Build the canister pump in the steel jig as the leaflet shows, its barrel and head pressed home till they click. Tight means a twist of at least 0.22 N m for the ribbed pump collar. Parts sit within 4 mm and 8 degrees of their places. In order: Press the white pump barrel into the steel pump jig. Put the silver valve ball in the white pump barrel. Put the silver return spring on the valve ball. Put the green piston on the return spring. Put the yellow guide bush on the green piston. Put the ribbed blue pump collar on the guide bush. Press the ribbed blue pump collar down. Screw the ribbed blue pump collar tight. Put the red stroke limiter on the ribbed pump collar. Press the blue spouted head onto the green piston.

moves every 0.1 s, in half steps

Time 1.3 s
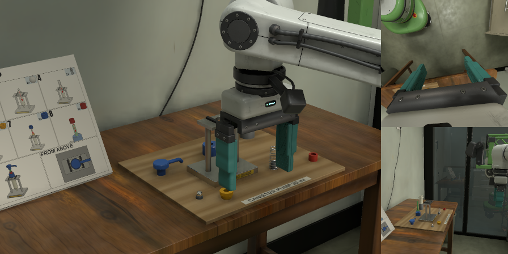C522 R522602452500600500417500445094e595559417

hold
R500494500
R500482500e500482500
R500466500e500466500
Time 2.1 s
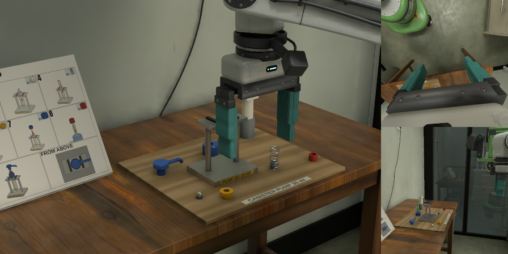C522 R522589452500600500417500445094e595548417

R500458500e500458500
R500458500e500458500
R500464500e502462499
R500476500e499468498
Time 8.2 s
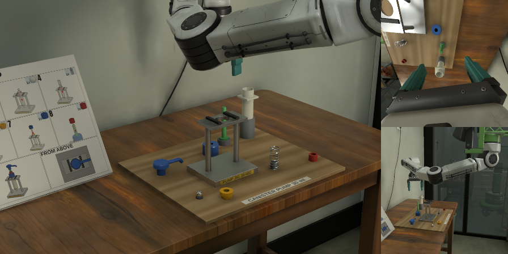C522 R518617632503600500423503564094e506577552

R557514538499508504500e533510543
R551514531501508504500e529512535
R542510523501508502500
R535508519501506502500
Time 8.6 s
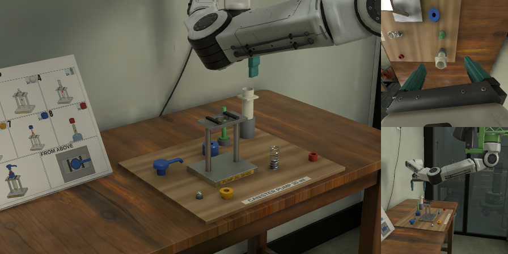C522 R529620639501600500427501568094e513579560

R525506514501504502500
R517504510
R507500504
hold
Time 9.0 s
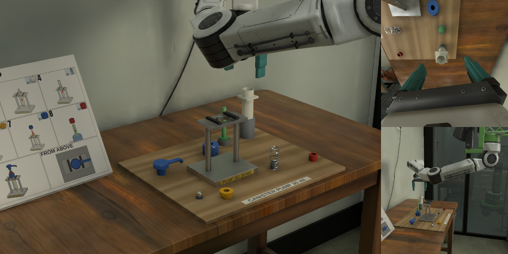C522 R533621642500600500428500570094e515579563

hold
hold
R502500499
hold
R502498499
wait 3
R503518497500500500460
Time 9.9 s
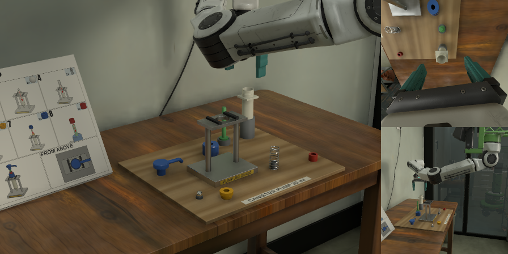C522 R533621641500600500428500570094e515579563

R509538495500500500460
R511552495500500500460
R511552495
R507548496
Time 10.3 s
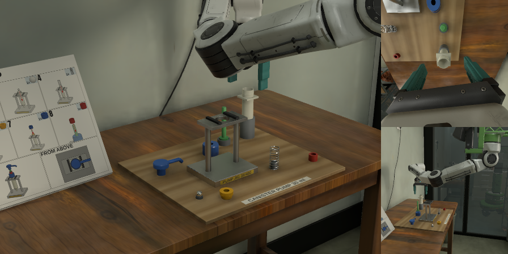C522 R535630641500600500428500570087e516584561

R501538498500500500464
R499522498
hold
hold
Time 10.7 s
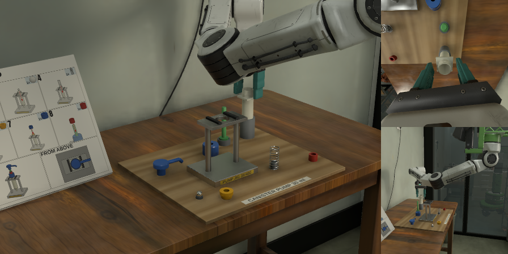C522 R535636640500600500428500570051e517587560

R500498500501500502467
hold
hold
hold
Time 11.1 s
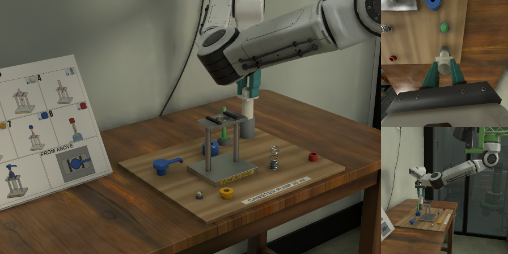C522 R535636640500600500428500570029e517587560

hold
hold
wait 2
R500472500
R500442500
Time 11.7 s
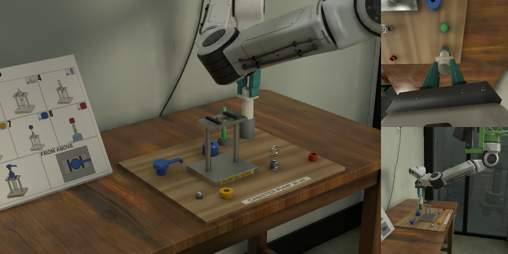C522 R535634640500600500428500570028e517586560

R499414498e481450507
R497402490e467422501
R488402466e450410479
R479414440e441414454
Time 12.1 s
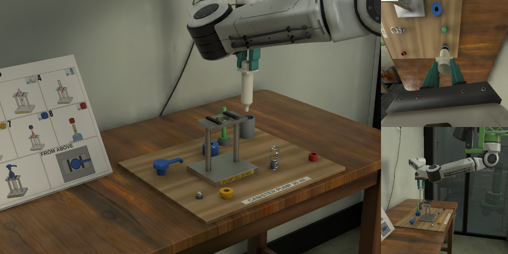C522 R534615637499600501428499570028e510572560

R471432421e436420429
R468446409e442432419
R466458404e446440407
R465464400e457458406
